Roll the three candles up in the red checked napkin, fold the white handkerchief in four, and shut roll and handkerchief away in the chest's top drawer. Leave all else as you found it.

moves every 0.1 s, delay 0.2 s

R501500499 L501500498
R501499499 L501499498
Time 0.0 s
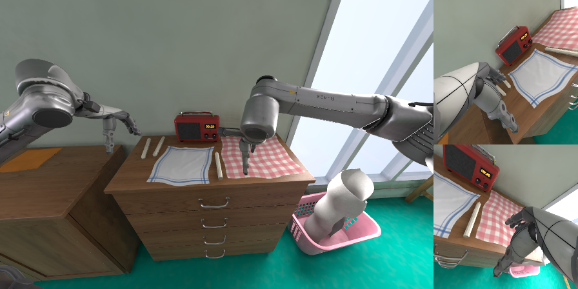C534 R525586353500600500521500598104t509490633i525612635m507613635r489613631e605535308 L420568356500600500479500402104t509510633i525388635m507387635r489387631e356567284 E513534

R501495499e499494500 L500495499e500492502
R501490498e499488500 L500489499e500486501
R500485498e499483500 L501484498e501481501
R500480498e499480500 L501480498e501478502
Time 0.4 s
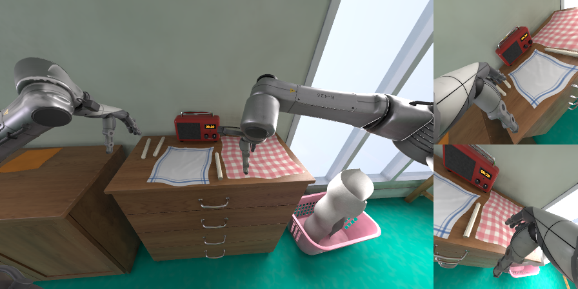C534 R525585353500600500521500598104t509490633i525612635m507613635r489613631e605534307 L420568356500600500479500402104t509510633i525388635m507387635r489387631e356566284 E513534

R501477499e499479500 L501477498e501476503
R501479499e500479500 L501479499e501476502
R501480499e500478500 L501480499e500476501
R501480498e499478500 L500480498e500477501
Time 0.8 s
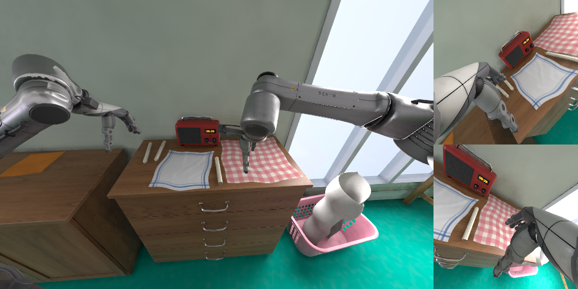C534 R525584353500600500521500598104t509490633i525612635m507613635r489613631e605534307 L420567356500600500479500402104t509510633i525388635m507387635r489387631e356565285 E513534

R501481498e499480500 L500481498e501478501
R500483498e499481501 L501482498e501480502
R500480499e499479501 L501479499e501477502
R501478499e499476500 L501477499e500474502
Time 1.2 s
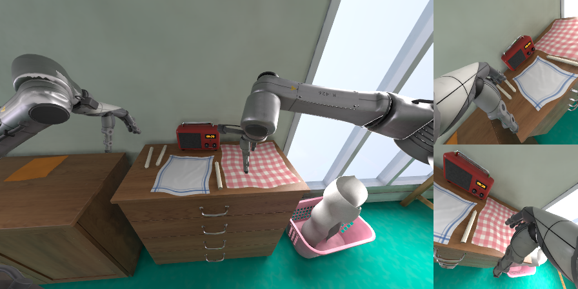C534 R525584353500600500521500598104t509490633i525612635m507613635r489613631e605534307 L420567356500600500479500402104t509510633i525388635m507387635r489387631e356565285 E513534

R501479499e500478500 L501479498e500476501
R501480498e500478500 L501480498e500477501
R501479498e499478500 L501479498e500476501
R501480499e499479500 L501481498e500477502
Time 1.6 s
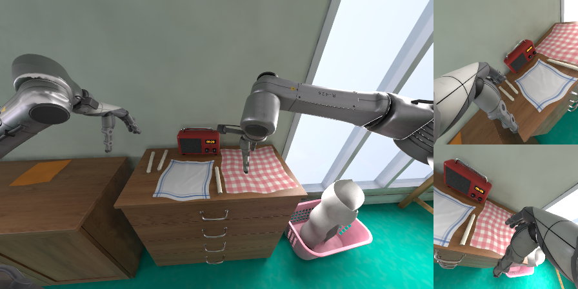C534 R525584353500600500521500598104t509490633i525612635m507613635r489613631e605534307 L420567356500600500479500402104t509510633i525388635m507387635r489387631e356565285 E513534

R501482499e499481500 L500482499e501479502
R501484499e499482500 L500483499e501480502
R501486498e499484501 L501485498e501482501
R501482498e499481501 L501481498e501479502
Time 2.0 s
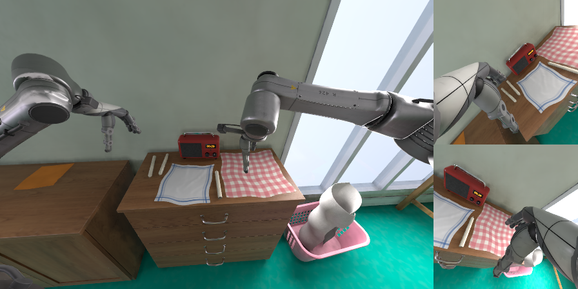C534 R525583353500600500521500598104t509490633i525612635m507613635r489613631e605533307 L420566356500600500479500402104t509510633i525388635m507387635r489387631e356565285 E513534

R501479498e499478500 L501479498e501476502
R501481499e499479500 L501481498e500478501
R501482499e499481500 L501482498e500479501
R500483499e499482501 L501483499e501480502
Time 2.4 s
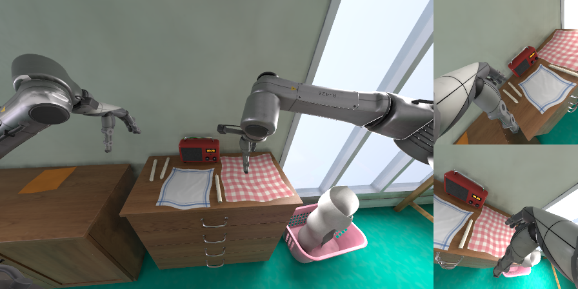C534 R525584353500600500521500598104t509490633i525612635m507613635r489613631e605534307 L420566356500600500479500402104t509510633i525388635m507387635r489387631e356565285 E513534

R501485498e499482501 L501485499e501481501
R501489498e500484501 L501489498e500484500
R501494498 L501494497
hold
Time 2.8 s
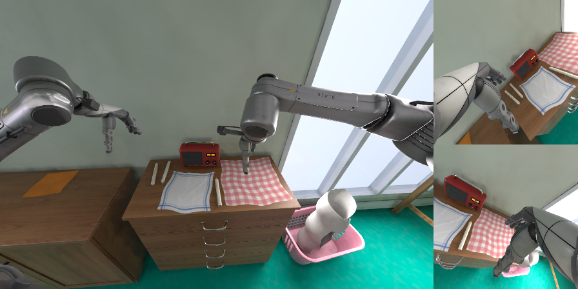C534 R525586352500600500521500598104t509490633i525612635m507613635r489613631e605535307 L420568356500600500479500402104t509510633i525388635m507387635r489387631e356567284 E513534

L500499499
hold
hold
hold
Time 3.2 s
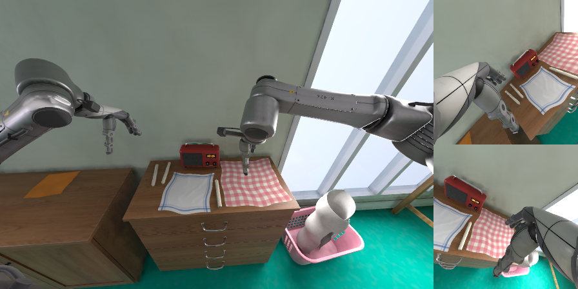C534 R525586352500600500521500598104t509490633i525612635m507613635r489613631e605535307 L420568356500600500479500402104t509510633i525388635m507387635r489387631e356567284 E513534

B502499502
B509495508
B519489517
B529484526
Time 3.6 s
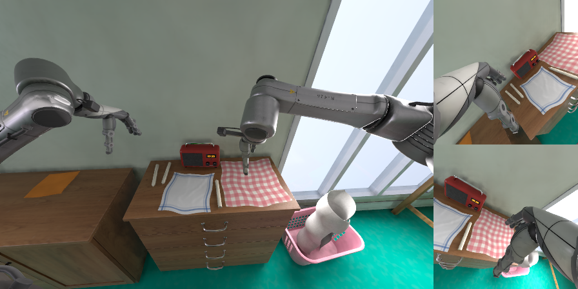C534 R525585353500600500521500598104t509490633i525612635m507613635r489613631e605535308 L420568356500600500479500402104t509510633i525388635m507387635r489387631e356567285 E513534

B538480534
B544476540
B549474544
B550474545
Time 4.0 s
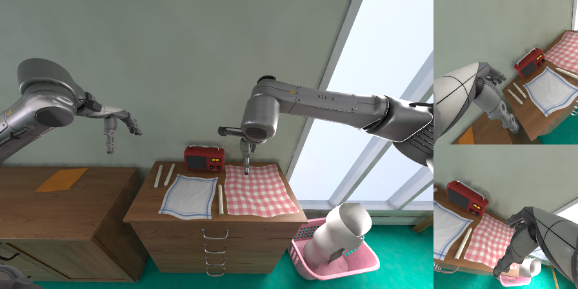C534 R525586353500600500521500598104t509490633i525612635m507613635r489613631e605535308 L420568357500600500479500402104t509510633i525388635m507387635r489387631e356566285 E513534

B550474545
B546476542
B540479536
B532483528
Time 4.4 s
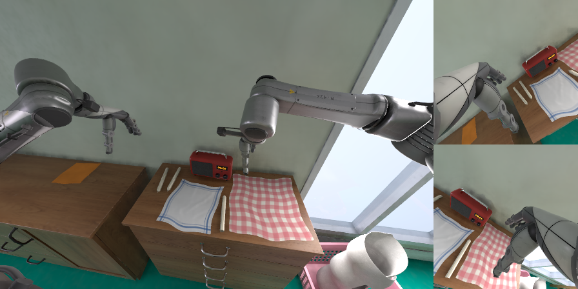C534 R525586352500600500521500598104t509490633i525612635m507613635r489613631e604535307 L419568356500600500479500402104t509510633i525388635m507387635r489387631e355567284 E513534

B523488520
B512493511
hold
hold
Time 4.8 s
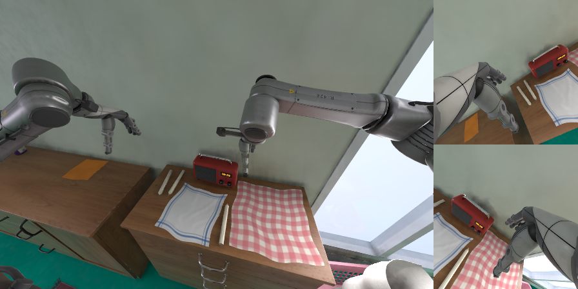C534 R524586351500600499521501598104t509490633i525612635m507613635r489613631e603534306 L419568355500600500479500402104t509510633i525388635m507387635r489387631e354567282 E513534

hold
hold
hold
hold
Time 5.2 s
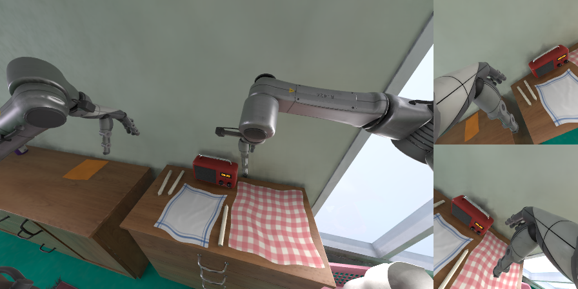C534 R524585351500600500521500598104t509490633i525612635m507613635r489613631e603534307 L418568355500600500479500402104t509510633i525388635m507387635r489387631e354567282 E513534

hold
hold
hold
R498500498
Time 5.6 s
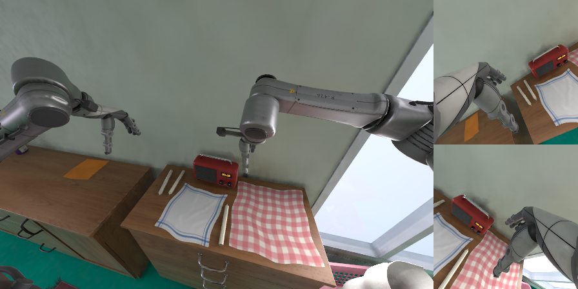C534 R524585352500600500521500598104t509490633i525612635m507613635r489613631e603534306 L419568355500600500479500402104t509510633i525388635m507387635r489387631e354567283 E513534

E493510
E476533
E457557
E450566
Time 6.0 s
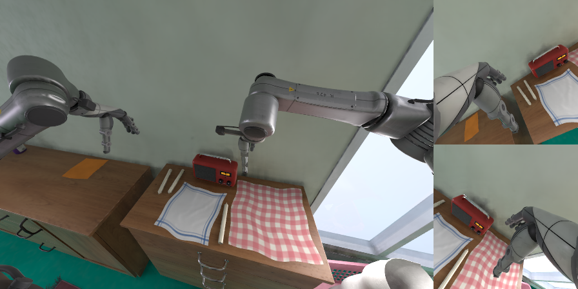C537 R521584352500600500518500598104t509490633i525612635m507613635r489613631e601533310 L415567353500600500482500402104t509510633i525388635m507387635r489387631e353566279 E511536

E460553
hold
hold
hold
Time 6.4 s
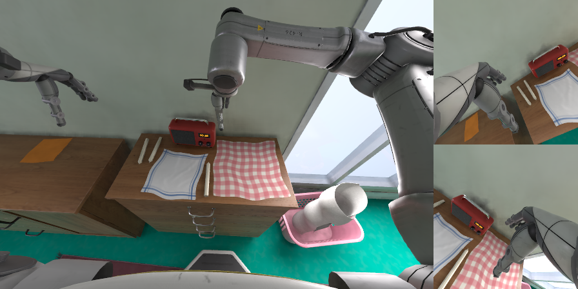C550 R498580356500600500500500600104t509490633i525612635m507613635r489613631e585529329 L395562338500600500500500400104t509510633i525388635m507387635r489387631e346561254 E501550

hold
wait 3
R498502498
R496505494497501502500e500500500
R492510487493503505500e498502501
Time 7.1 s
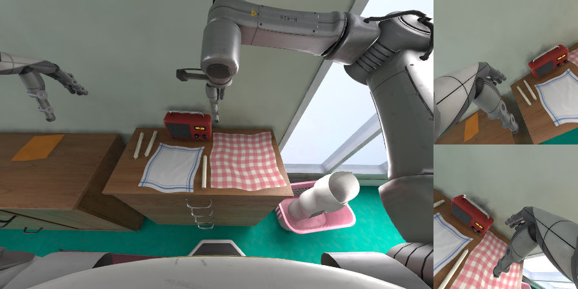C551 R497580356500600500499500600104t509490633i525612635m507613635r489613631e584528330 L393562337500600500501500400104t509510633i525388635m507387635r489387631e346561252 E500550

R488515480490506508500e498502501
R484520473486509511500e498501501
R481523467481513513500e496503502
R479524461476518514500e496503502
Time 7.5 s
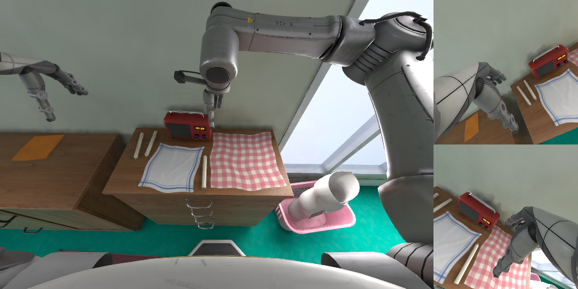C551 R492585348488598486507515599104t509490633i525612635m507613635r489613631e583528330 L393562337500600500501500400104t509510633i525388635m507387635r489387631e346561252 E500550

R478523455471523515500e496504502
R476521453467529515500e495504502
R476517454464536513500e495504502
R476514457461542509500e496505502
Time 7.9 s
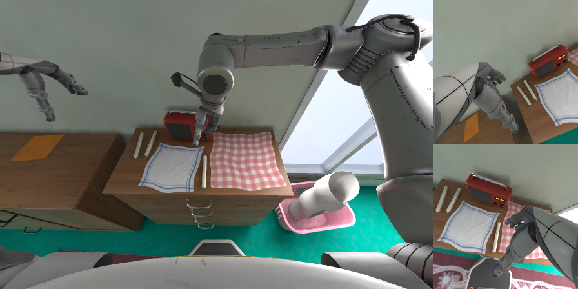C551 R482595329459581458530555578104t509490633i525612635m507613635r489613631e580529331 L393562337500600500501500400104t509510633i525388635m507387635r489387631e346561252 E500550

R475511463457549505500e494504502
R475510473455554500500e494504502
R477510484455558495500e495504502
R480513495455561490500e496505502
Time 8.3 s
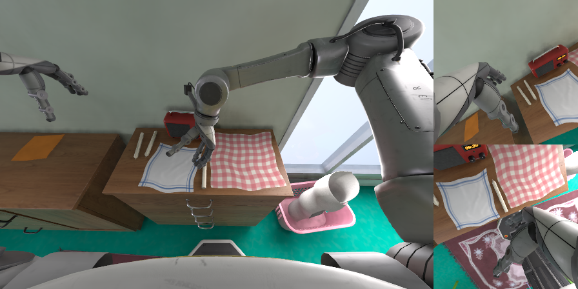C551 R469598313419548466555583488104t509490633i525612635m506613635r489613631e577529332 L393562337500600500501500400104t509510633i525388635m507387635r489387631e346560252 E500550

R484518505454563486500e496506502
R489524514455565483500e496507502
R495529520457564480500e497507502
R502534524459562479500e497504501
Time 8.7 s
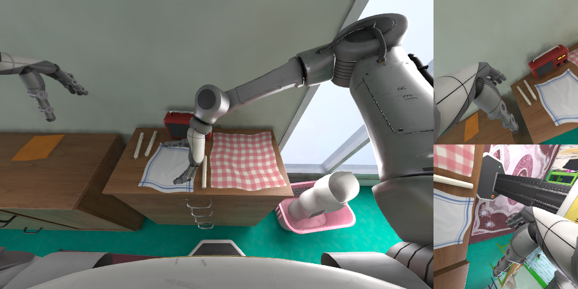C551 R463606318418557507523543413104t509490633i525612635m506613635r489613631e574531333 L393562337500600500501500400104t509510633i525388635m507387635r489387631e346561252 E500550

R508537527462560479500e497504501
R513538528465558480500e498503501
R518538526469554481500
R521536524474550482500
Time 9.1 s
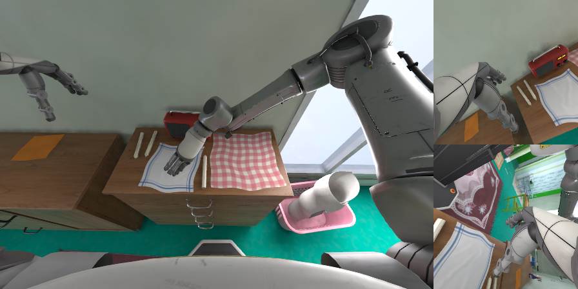C551 R468622330458588522444494417104t509490633i525612635m506613635r489613631e572532333 L393562337500600500501500400104t509510633i525388635m507387635r489387631e346561252 E500550

R522533521478544484500
R522528518483538487500
R520523514487531489500
R515517510491523492500
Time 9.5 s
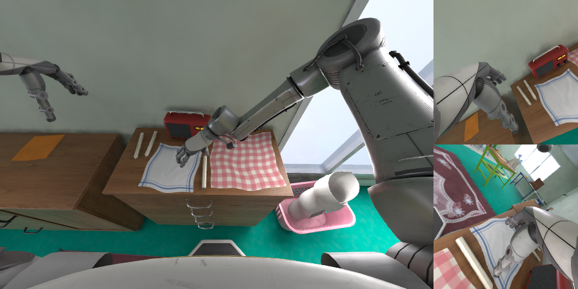C551 R478636339491600505404493472104t509490633i525612635m506613635r489613631e571533333 L393562337500600500501500400104t509510633i525388635m507387635r489387631e346561252 E500550

R510511506495515495500
R505506502498507497500
R501502499500502499500
hold
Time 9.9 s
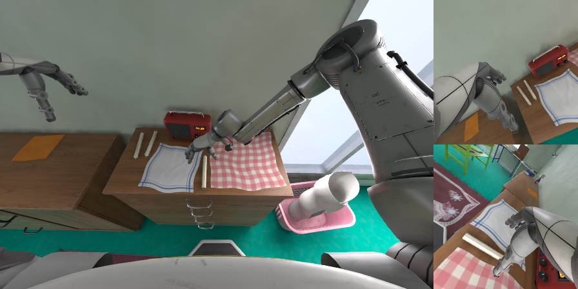C551 R484641342500600496400500496104t509490633i525612635m506613635r489613631e570533333 L393562337500600500501500400104t509510633i525388635m507387635r489387631e346561252 E500550

hold
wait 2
R499501499
R499502498
hold
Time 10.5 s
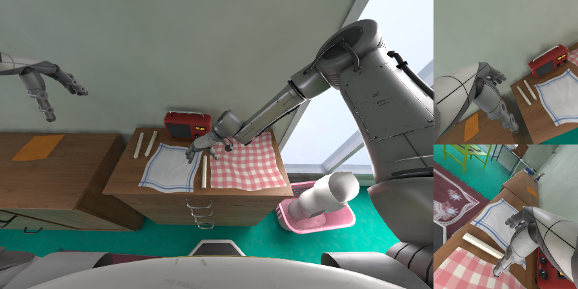C551 R483641342500600497400500496104t509490633i525612635m506613635r489613631e571533333 L393562337500600500501500400104t509510633i525388635m507387635r489387631e346561252 E500550

R499501498
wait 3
L500502500
L502504504
L505506508501501500500
